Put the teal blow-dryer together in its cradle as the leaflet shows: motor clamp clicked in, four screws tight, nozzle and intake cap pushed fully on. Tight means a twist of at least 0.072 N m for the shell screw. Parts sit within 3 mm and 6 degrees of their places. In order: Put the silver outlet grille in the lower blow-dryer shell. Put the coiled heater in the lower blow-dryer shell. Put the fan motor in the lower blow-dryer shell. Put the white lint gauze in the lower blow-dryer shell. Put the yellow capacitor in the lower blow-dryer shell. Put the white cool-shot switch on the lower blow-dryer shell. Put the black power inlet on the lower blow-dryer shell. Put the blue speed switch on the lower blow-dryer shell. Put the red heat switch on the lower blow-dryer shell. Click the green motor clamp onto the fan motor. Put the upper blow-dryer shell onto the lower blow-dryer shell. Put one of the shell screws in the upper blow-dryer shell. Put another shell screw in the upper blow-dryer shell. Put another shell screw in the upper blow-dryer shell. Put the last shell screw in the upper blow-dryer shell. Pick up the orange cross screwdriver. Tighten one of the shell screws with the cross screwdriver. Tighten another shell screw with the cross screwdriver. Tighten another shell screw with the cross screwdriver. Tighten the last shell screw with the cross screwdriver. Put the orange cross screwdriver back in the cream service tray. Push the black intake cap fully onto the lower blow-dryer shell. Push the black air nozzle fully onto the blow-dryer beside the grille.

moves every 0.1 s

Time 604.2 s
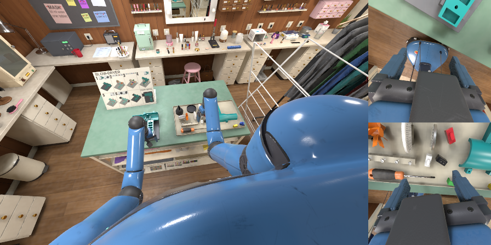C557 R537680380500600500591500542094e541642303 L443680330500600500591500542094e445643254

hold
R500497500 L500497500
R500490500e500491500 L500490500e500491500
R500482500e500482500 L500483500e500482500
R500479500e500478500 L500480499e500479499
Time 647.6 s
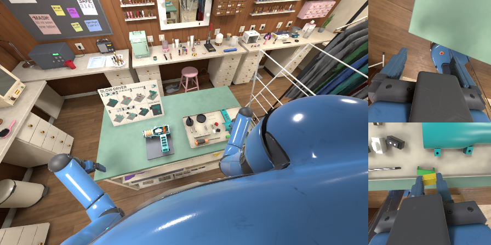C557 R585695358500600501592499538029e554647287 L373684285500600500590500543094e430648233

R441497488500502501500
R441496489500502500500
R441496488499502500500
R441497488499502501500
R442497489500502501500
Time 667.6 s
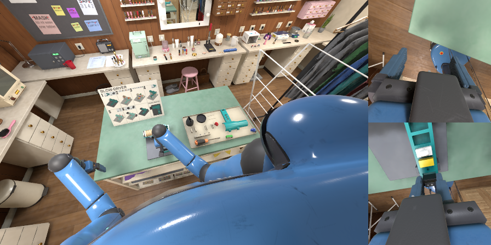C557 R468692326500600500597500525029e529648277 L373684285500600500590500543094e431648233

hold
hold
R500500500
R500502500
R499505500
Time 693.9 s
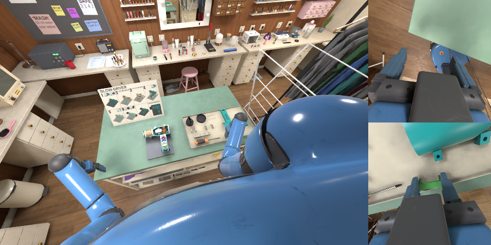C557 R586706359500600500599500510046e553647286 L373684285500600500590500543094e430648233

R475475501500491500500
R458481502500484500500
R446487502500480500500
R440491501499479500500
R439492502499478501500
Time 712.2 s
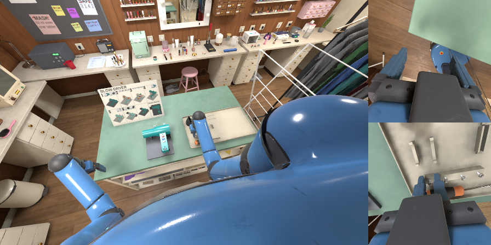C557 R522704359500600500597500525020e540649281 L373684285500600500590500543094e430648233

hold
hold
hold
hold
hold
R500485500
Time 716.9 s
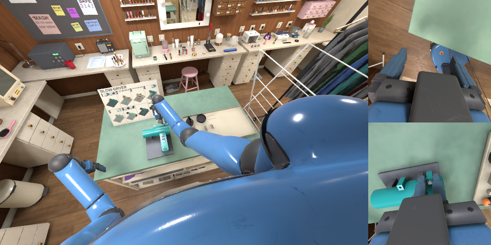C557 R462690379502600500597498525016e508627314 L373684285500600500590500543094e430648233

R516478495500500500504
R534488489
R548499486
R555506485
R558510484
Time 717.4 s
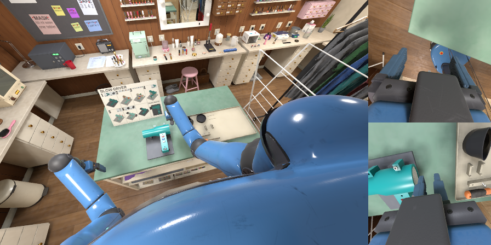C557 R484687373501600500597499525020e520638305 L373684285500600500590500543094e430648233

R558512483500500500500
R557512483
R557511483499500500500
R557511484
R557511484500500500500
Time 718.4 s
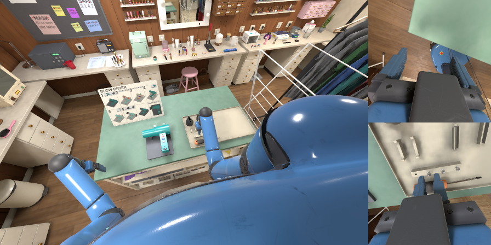C557 R531696360500600500597500525020e541649281 L373684285500600501590500543094e430648233

R500500500
hold
R500504500
R500511500
R499516500
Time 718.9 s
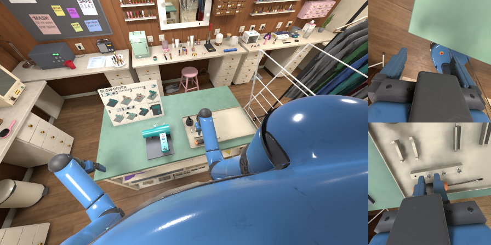C557 R531700360500600500597500525020e542649281 L373684285500600500590500543094e430648233

R499516500
R500512499
hold
R500501500
R500500500500500500480
hold
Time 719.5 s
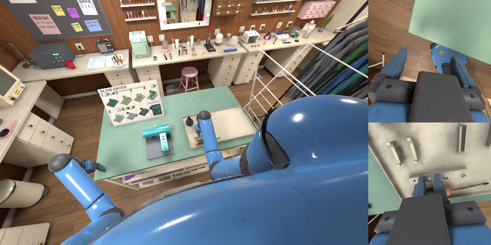C557 R530704359500600500597500525020e542649280 L373684285500600500590500543094e430648233

hold
hold
hold
hold
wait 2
R499485500
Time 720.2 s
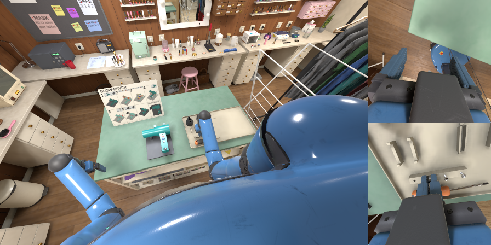C557 R531704359500600500597500525008e542649280 L373684285500600500590500543094e430648233

R496471498
R482471491
R466477484
R454482479
R447486476
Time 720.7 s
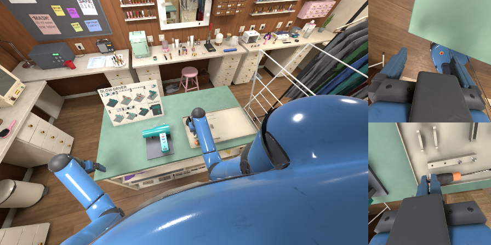C557 R517691353501600500597499525008e540649278 L373684285500600500590500543094e430648233

R445488474
R444488474
R444488475500500502500
R444489476501500502500
R445491475501500502500
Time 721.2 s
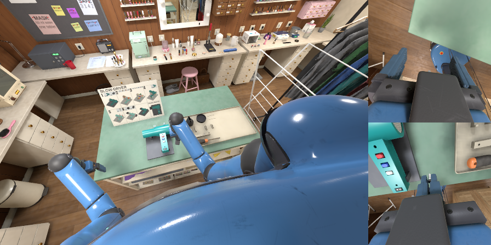C557 R487684339500600502597500525008e534649278 L373684285500600500590500543094e430648233

R448493476
R459501480499500500500
R471508486498500499500
R485507493
R496502498499500500500
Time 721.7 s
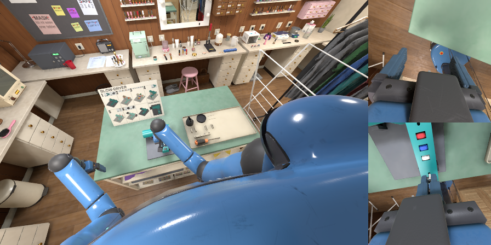C557 R467685330501600501597499525008e526647280 L373684285500600500590500543094e431648233

hold
hold
hold
R500502500
R499504500
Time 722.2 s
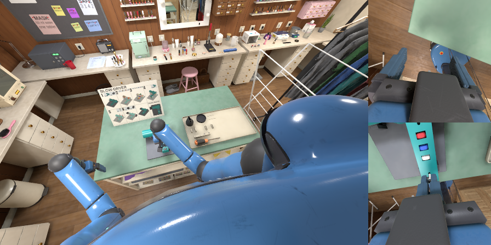C557 R467686330501600500597499525008e526647280 L373684285500600500590500543094e430648233

R500505500
R500506500
R500506500
R500505500
R500505499
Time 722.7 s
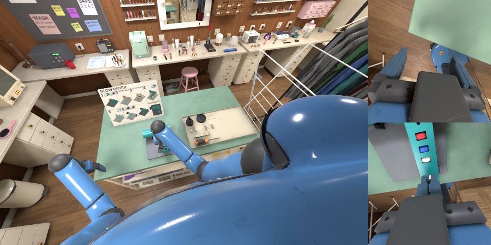C557 R467688330501600500597499525008e526647280 L373684285500600500590500543094e430648233

R500505499
R499505500
R499505500
R500505500
R501504500
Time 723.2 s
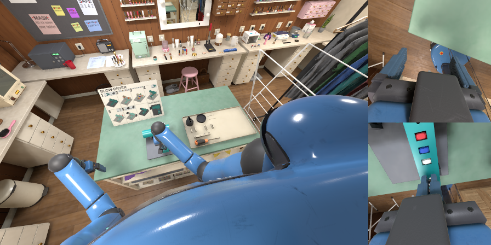C557 R467692330501600500597499525008e527647279 L373684285500600500590500543094e430648233

R500502500
hold
hold
R500500500500500500510
R500500500500500500508
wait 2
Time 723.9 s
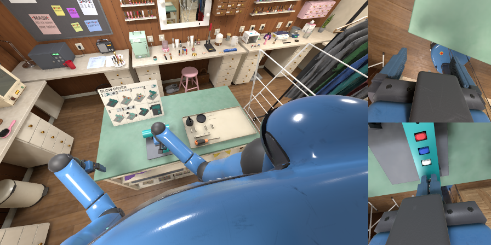C557 R467692330501600500597499525009e527647279 L373684285500600500590500543094e430648233

hold
hold
R501499500
R503490501
R507480503500500500504
R519482509
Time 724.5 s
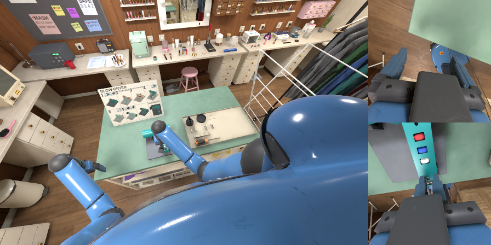C557 R468688331500600500597500525016e527647280 L373684285500600500590500543094e430648233

R534491515
R544499519
R549505522
R551507523
R551508523
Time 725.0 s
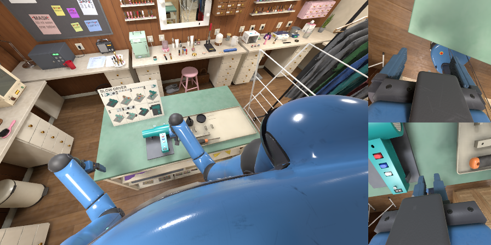C557 R492687342500600500597500525020e535649278 L373684285500600501590500543094e430648233

R550509523
R550509522
R550508522
R550508523
R550509523
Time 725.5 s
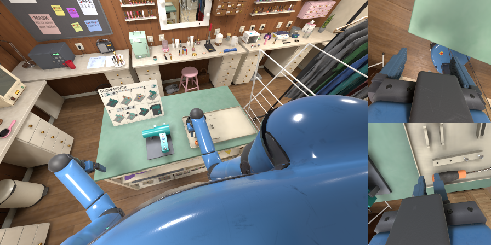C557 R520692354500600500597500525020e540649279 L373684285500600501590500543094e430648233

R548509523
R540509519
R530508514
R517505508
R506502503
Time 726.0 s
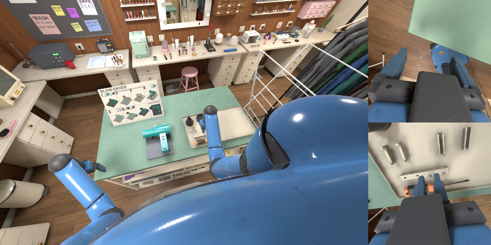C557 R539696363500600500597500525020e543648284 L373684285500600500590500543094e430648233

R501500500500500500500
hold
R500500500
R499506500
R499514500
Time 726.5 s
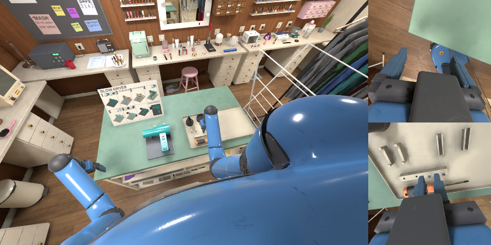C557 R539698363500600500597500525020e543648284 L373684285500600500590500543094e430648233

R500516500
R500515500501500500500
R500510499
hold
R500500500
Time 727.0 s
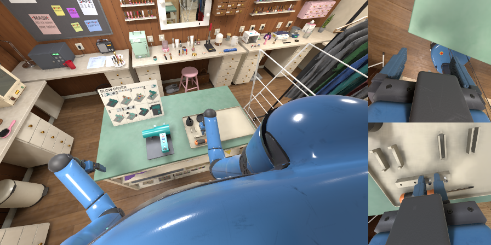C557 R539704363500600500597500525020e543648283 L373684285500600500590500543094e430648233

R500500500500500500480
hold
hold
hold
hold
hold
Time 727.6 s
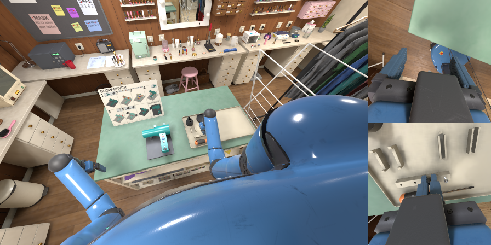C557 R539704363500600500597500525008e543648283 L373684285500600500590500543094e430648233

hold
hold
R499486500
R497473500
R484472502
R469476504
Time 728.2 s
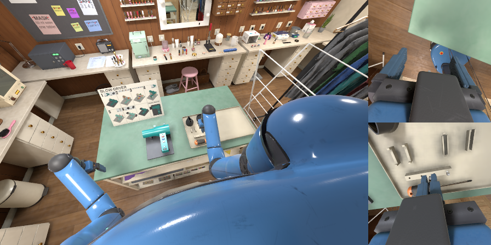C557 R533694364500600501597500525008e542648284 L373684285500600500590500543094e430648233

R456481505
R448485506
R445487506
R444488506
R444488506
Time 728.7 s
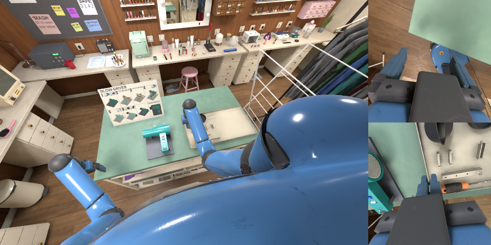C557 R504686367501600500597499525008e534645293 L373684285500600500590500543094e430648233

R444487506
R444487506
R445488506
R445488507
R445488507
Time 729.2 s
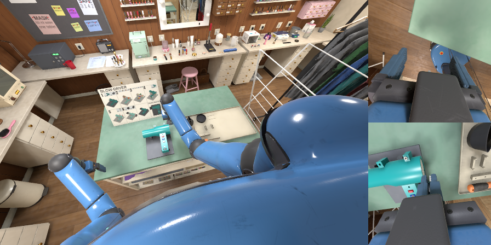C557 R473679370501600500597499525008e519638304 L373684285500600500590500543094e430648233

R444489506
R445492506
R451499506
R459507505
R472516503
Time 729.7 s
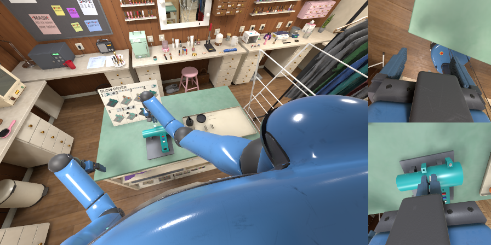C557 R446679373501600500597499525008e501623313 L373684285500600500590500543094e431648233

R485521502
R495515501
R499505500
hold
hold
hold
